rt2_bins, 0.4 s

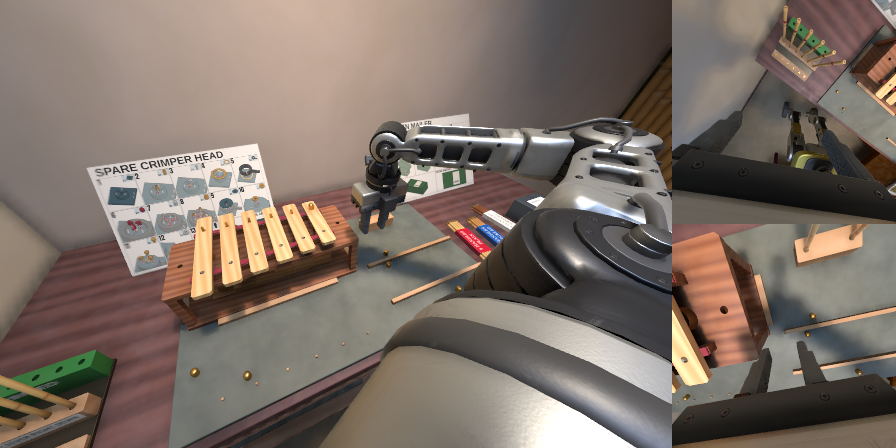R 325 -424 163, 5 -2 -100, -38 -93 0, 36. L 371 291 454, 0 0 -100, 0 -100 0, 110. Base. Head -46 40. Camera 99 -61 521, 53 -55 -64, -72 -70 0

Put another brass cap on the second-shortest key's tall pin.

0 65 101 99 131 132 128 172 128 128 128 128 128 128 0 128 128 128 128 128
